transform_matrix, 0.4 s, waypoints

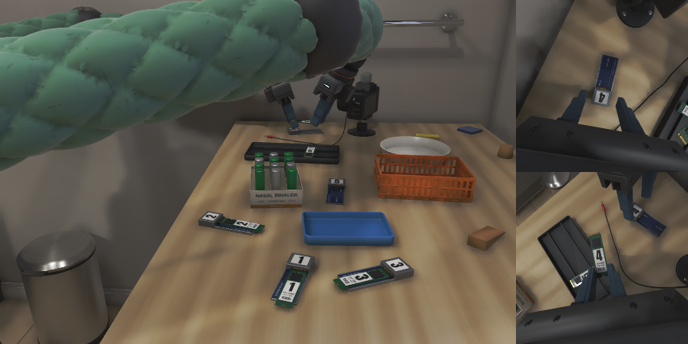R 925 171 81, -21 36 -91, 86 51 0, 21. L 948 333 37, 32 -12 -94, -34 -94 0, 53. Base. Camera 326 -696 359, 41 83 -37, 89 -45 -2
right matrix: -0.460 0.863 -0.208 0.925 0.786 0.505 0.356 0.171 0.413 0.000 -0.911 0.081; gripper: 0.021
left matrix: 0.882 -0.341 0.324 0.948 -0.320 -0.940 -0.119 0.333 0.345 0.001 -0.938 0.037; gripper: 0.053
base: 0.000 0.000 0.000

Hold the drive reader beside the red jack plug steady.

right matrix: -0.461 0.863 -0.208 0.925 0.786 0.506 0.356 0.171 0.413 0.000 -0.911 0.081; gripper: 0.000
left matrix: 0.882 -0.341 0.324 0.948 -0.320 -0.940 -0.118 0.334 0.345 0.001 -0.939 0.037
